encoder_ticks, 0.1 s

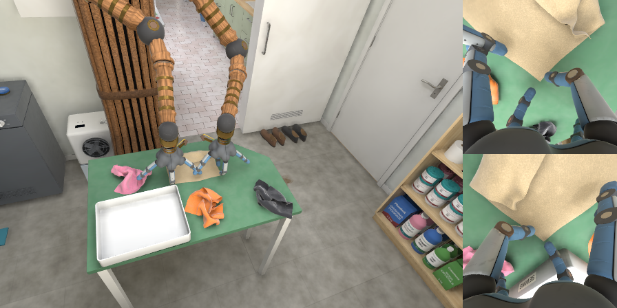R joints -72 63 124 66 -76 -50 -2, 549 108 872, 0 -2 -100, 100 -9 0, 36, tips 0 -28 179, 136 3 166, 0 28 179, -146 0 157. L joints 71 44 -109 85 45 -72 26, 571 346 887, 0 -3 -100, -100 5 0, 35, tips 0 27 179, 128 -12 171, 0 -27 179, -146 0 157. Torso joints 675. Base. Camera 1378 15 1860, -64 30 -70, 34 94 9
1229,2766,3461,2801,1189,1483,2020,36,0,-28,179,136,3,166,0,28,179,-146,0,157,2857,2551,807,3011,2562,1231,2340,35,0,27,179,128,-12,171,0,-27,179,-146,0,157,675,0,0,2048

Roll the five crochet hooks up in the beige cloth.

1237,2775,3456,2793,1192,1473,2024,36,0,-28,179,169,15,128,0,28,178,-146,0,157,2849,2549,788,3021,2536,1226,2347,35,0,27,179,159,20,139,0,-28,179,-146,0,157,675,0,0,2048
